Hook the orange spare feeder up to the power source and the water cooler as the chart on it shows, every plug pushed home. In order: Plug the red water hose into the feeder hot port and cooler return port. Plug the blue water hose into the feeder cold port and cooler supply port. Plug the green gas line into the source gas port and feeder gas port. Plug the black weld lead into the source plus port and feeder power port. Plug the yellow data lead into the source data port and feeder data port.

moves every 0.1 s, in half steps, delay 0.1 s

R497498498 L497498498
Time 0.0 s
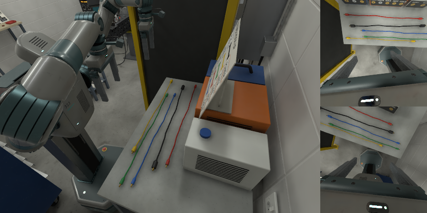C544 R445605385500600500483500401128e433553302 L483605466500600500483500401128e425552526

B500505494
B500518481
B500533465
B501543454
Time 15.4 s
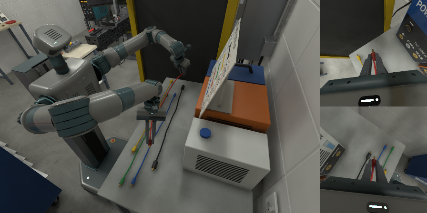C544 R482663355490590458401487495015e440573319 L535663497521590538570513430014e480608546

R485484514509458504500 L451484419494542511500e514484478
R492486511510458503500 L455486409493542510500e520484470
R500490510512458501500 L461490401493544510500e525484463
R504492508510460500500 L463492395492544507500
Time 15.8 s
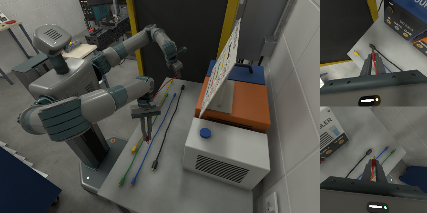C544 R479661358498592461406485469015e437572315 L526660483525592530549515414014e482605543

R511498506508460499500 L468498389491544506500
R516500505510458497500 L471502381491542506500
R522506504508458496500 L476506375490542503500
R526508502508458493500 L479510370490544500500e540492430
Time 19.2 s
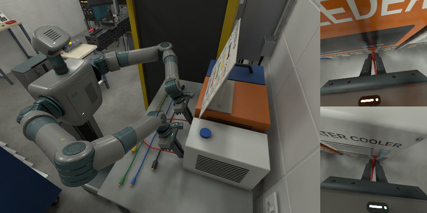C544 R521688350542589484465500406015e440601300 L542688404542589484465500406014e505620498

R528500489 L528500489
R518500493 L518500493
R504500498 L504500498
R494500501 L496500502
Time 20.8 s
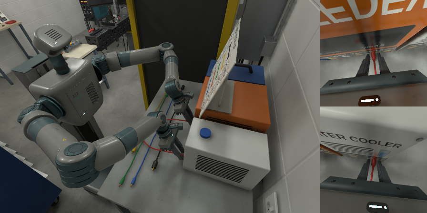C544 R522688349544588484465500406029e440600299 L542688403544588483465500406028e505620499

hold
L500498500
R489488504 L490486503
R475470507500502500500 L478470509
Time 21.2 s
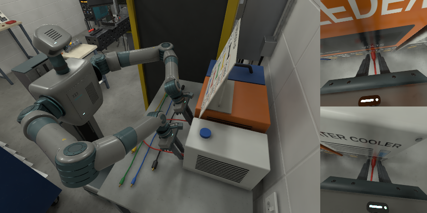C544 R522688349544588484465500406029e440600299 L542688403544588483465500406028e505620499

R458446509500506500500 L463448520500494500500
R442432507500512500500 L453432533500488500500
R430430500500522500500 L447430551500478500500
R417440491499532502500 L446440569502466501500e489460529
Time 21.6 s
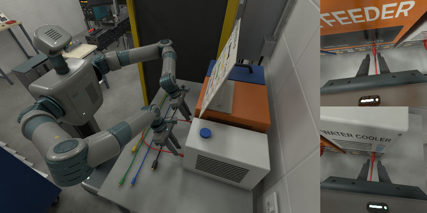C544 R514679351543588482461501408029e437594298 L536679408545588485469500405028e504616502

R415458484499540502500 L450456580502458501500
R418470479499544502500 L456468582502454501500
R423480476500546500500e491472506 L463480580502454501500
R430486473500546500500 L469484579502454501500
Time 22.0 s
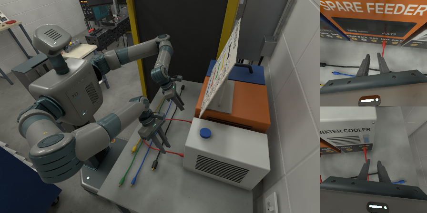C544 R500671348538588472440500420029e433587297 L527671421547588497494499400028e502610507

R434490471499546502500 L473490577502454501500
R437494471499546502500 L477492575502454501500
R440496470499546502500 L481494573502454501500
R444496468500546500500 L484496572501454498500e490486520
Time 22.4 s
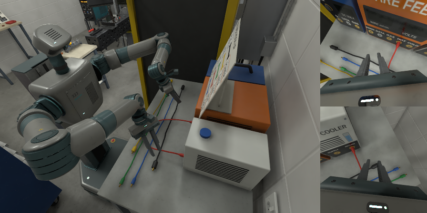C544 R489670343528588462420500440029e432583298 L523670435546588510522500403028e500608512

R445496467500546500500 L484496572501454498500e486470522
R448498466500546500500 L485496571502454501500e484462521
R448500466499544502500 L486498569502454501500e483456520
R451502466499544502500 L489502569502454501500e483462520
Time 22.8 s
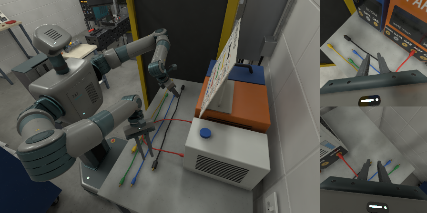C544 R479669337517588456406501466029e430582296 L520669448541588523549500413028e497604517

R452506467499544502500 L490504570500454500500e483478522
R453508465500546500500 L492506568500454500500e485490526
R453510465500546500500 L492510568500454500500e485488524
R453514465500544500500 L493514567500456500500e485492524
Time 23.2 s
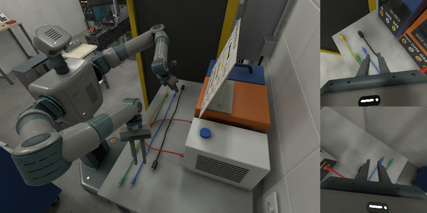C544 R471671331504588453400500493029e428582294 L519671461533588534572500431028e494599521

R455522467500544500500 L491520566500456500500
R458528466500542500500 L494526565500456500500
R464536468500538500500e493522482 L495536556502462501500
R470540473500532500500 L497542548502468501500
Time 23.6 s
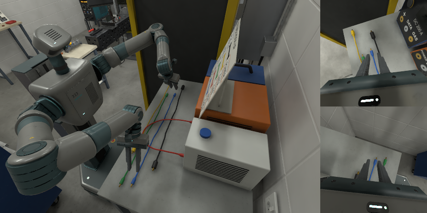C544 R463675325491588454402500520029e425585290 L518675473522589541588500453028e491599527

R478540479500524500500 L498540533500478500500
R487536488500514500500 L498534519501486498500
R492524494500506500500 L498522509
hold
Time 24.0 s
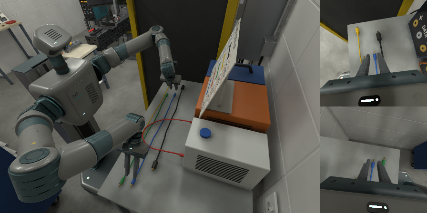C544 R460682321484588455406500534029e425589288 L518682479516588544594500465028e490604530

hold
hold
R498512503 L500510500
R501526506500502500500 L503526502
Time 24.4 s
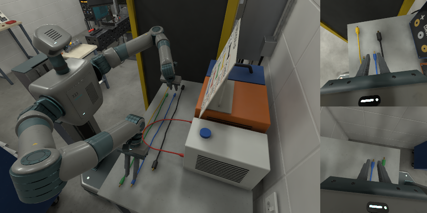C544 R460683321484588456406500534029e425590288 L518683479516588544594500466028e491605530

R500546507 L503546502499500502500
R501556506502502501500 L503558502e508526496
R499558504 L502558501e510526490
R499550502 L498550499e509520492
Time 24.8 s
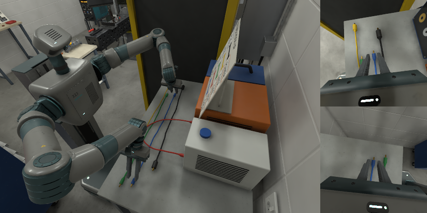C544 R460692323483588456406499535029e428595288 L519692479515588544594501466028e492609530

R497538500 L497536500
R497524500 L497524500
R497512500
R497504500
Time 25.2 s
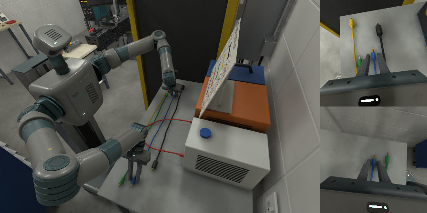C544 R460698323483588456406499535029e431600289 L519698479516588544594501466028e493612529

hold
R498498499501500498472 L497498498500500500472
R498498499
hold
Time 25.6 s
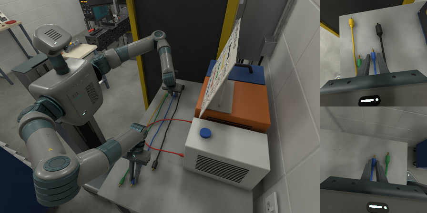C544 R460699323483589457406500535015e430600288 L519699479516588544594501466015e493612529

L497498500
hold
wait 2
R497480500 L497480500
R496458502 L497458500500502500500
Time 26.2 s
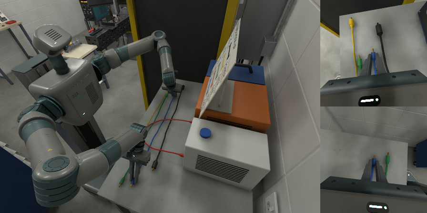C544 R460699323483589457406500535015e430600288 L519699479516588544594501466014e493612529

R492430504499498502500e488452506 L493426500500504500500
R485410506500494503500 L484404501502506501500
R476392515502488507500 L470388500502512507500
R467386525506480509500 L454386501504520511500e480442510
